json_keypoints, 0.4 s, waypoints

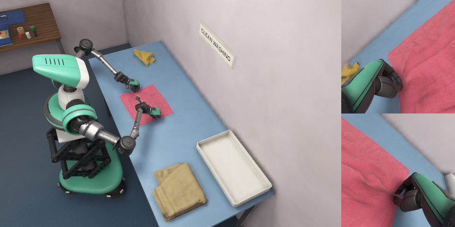R 550 -126 814, 1 1 -100, 100 7 1, 0, tips 15 41 123, 16 58 124, 6 44 71, -10 41 63, -21 40 57. L 510 181 814, 2 0 -100, -100 -8 -2, 0, tips 15 -42 123, 16 -55 124, 7 -44 72, -10 -41 64, -21 -39 58. Base. Camera 124 -1248 2320, 28 57 -77, 91 -42 2
{"right": {"points": [548.7, -127.1, 933.8, 540.2, -127.2, 813.7, 560.2, -125.8, 813.9], "thumb": [15.3, 40.8, 122.8], "index": [16.0, 57.6, 124.3], "middle": [6.3, 43.6, 71.3], "ring": [-9.7, 40.8, 63.3], "little": [-21.3, 39.8, 57.2]}, "left": {"points": [507.7, 181.0, 933.9, 500.2, 180.6, 813.7, 520.2, 182.1, 814.1], "thumb": [14.9, -41.6, 122.6], "index": [16.4, -55.0, 123.8], "middle": [6.7, -43.7, 71.8], "ring": [-9.7, -40.8, 63.6], "little": [-21.1, -39.3, 57.5]}, "base": [0.0, 0.0, 0.000]}

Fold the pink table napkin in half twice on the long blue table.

{"right": {"points": [551.2, -127.5, 927.4, 539.1, -128.5, 807.6, 559.3, -127.0, 807.3], "thumb": [15.4, 37.1, 124.2], "index": [16.1, 57.8, 124.8], "middle": [6.6, 43.6, 73.9], "ring": [-9.7, 40.6, 66.3], "little": [-21.1, 39.2, 59.3]}, "left": {"points": [509.5, 181.8, 938.6, 500.1, 181.4, 818.5, 520.8, 183.0, 818.7], "thumb": [15.0, -35.3, 124.2], "index": [15.2, -60.8, 125.2], "middle": [6.7, -43.8, 72.4], "ring": [-9.8, -40.9, 63.9], "little": [-21.1, -39.3, 58.4]}}
